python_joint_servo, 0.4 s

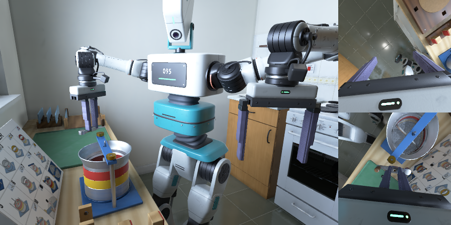R joints 109 42 -103 112 -76 86 -36, 410 -166 228, -1 0 -100, 97 23 -1, 21. L joints 42 117 -36 122 112 -87 54, 270 470 274, 0 0 -100, 64 -77 0, 128. Torso joints 366. Base. Camera 750 609 484, -69 -68 -24, -70 71 1
right.servo_j([1.907, 0.737, -1.790, 1.955, -1.332, 1.494, -0.620])
right.gripper.move(0.021)
left.servo_j([0.740, 2.046, -0.634, 2.121, 1.947, -1.522, 0.936])
left.gripper.move(0.128)
torso.move(0.366)
base.move(0.000, 0.000, 0.000)

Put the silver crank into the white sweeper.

right.servo_j([1.959, 0.452, -1.781, 1.796, -1.243, 1.464, -0.058])
right.gripper.move(0.000)
left.servo_j([0.741, 2.047, -0.637, 2.121, 1.948, -1.520, 0.934])
